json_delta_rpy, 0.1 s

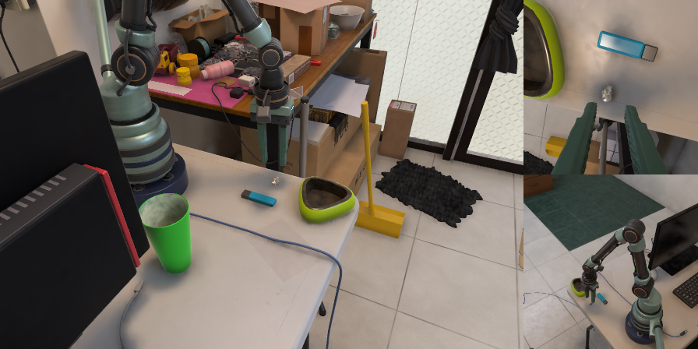R 272 -86 66, 1 0 -100, -82 57 -1, 31. Camera 54 -721 541, 23 76 -61, 95 -31 -4

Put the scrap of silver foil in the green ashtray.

{"arm": {"position": {"x": 0.2, "y": -0.8, "z": -5.4}, "rotation": {"roll": 0.0, "pitch": 0.0, "yaw": -1.4}}}
